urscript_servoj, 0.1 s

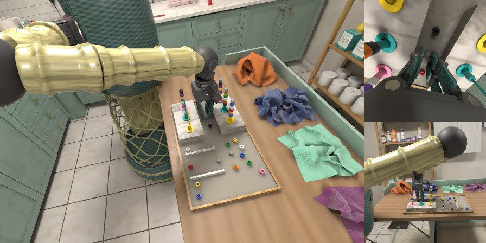R joints 108 7 71 118 99 68 116, 485 186 849, 0 0 -100, -18 -98 0, 17. Torso joints 563. Camera 933 -65 1383, -63 21 -75, 43 90 -11
servoj([1.8796, 0.1287, 1.2403, 2.0511, 1.7228, 1.1790, 2.0201])
rq_move(217)
set_torso([0.563])

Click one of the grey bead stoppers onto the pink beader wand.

servoj([1.8798, 0.1290, 1.2408, 2.0515, 1.7233, 1.1795, 2.0171])
rq_move(254)
